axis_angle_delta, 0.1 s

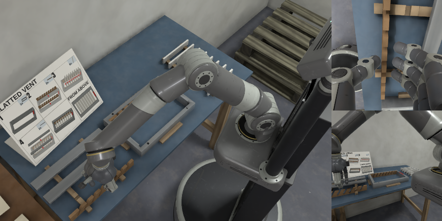R 491 439 94, 8 -2 -100, 96 -25 9, 21, tips 0 -23 176, 30 21 178, 0 21 178, -30 21 178. Camera 76 880 1392, 22 -54 -81, -89 -46 6

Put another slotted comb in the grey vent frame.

position: 0.0 0.0 -0.2; rotation: 0.92 -0.37 0.08 0.2; gripper: 2.1; thumb: 0.0 0.1 0.0; index: 0.0 -0.1 0.0; middle: 0.0 -0.1 0.0; ring: 0.0 0.0 0.0
